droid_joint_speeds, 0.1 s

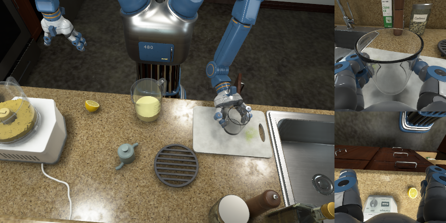R joints 37 14 18 116 -32 48 -88, 380 -350 632, 0 0 -100, 0 100 0, 115, tips 0 -72 116, 15 70 117, -15 70 117. L joints 20 56 -2 109 0 -68 72, 616 338 532, 93 30 -24, 31 -95 0, 66, tips 0 45 116, 15 -44 117, -15 -43 117. Torso joints 273. Camera 1063 86 1238, -55 0 -84, -7 100 4

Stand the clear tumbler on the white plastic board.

[-0.01, 0.00, 0.00, 0.00, -0.01, 0.00, 0.01, 0.00, 0.000, 0.000, 0.000, 0.000, 0.000, 0.000, 0.000, 0.000, 0.000, 0.00, 0.04, 0.00, -0.06, 0.00, 0.02, 0.00, 0.55, 0.000, 0.000, 0.000, 0.000, 0.000, 0.000, 0.000, 0.000, 0.000, 0.000]
